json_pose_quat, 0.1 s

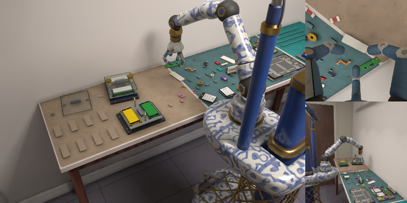R 579 3 114, 0 0 -100, 100 5 0, 50, tips 0 -33 134, 28 16 134, -28 17 133. Base. Camera -548 905 1046, 64 -42 -64, -57 -82 -4
{"arm": {"position": [0.579, 0.003, 0.114], "rotation": [0.001, 0.689, 0.724, -0.001], "gripper": 0.050, "thumb": [0.000, -0.033, 0.134], "index": [0.028, 0.016, 0.134], "middle": [-0.028, 0.017, 0.133]}, "base": [0.000, 0.000, 0.000]}

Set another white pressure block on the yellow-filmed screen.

{"arm": {"position": [0.579, 0.004, 0.114], "rotation": [0.002, 0.689, 0.724, -0.001], "thumb": [0.000, -0.033, 0.135], "index": [0.028, 0.017, 0.134], "middle": [-0.028, 0.017, 0.134]}, "base": [-0.002, -0.011, 0.000]}
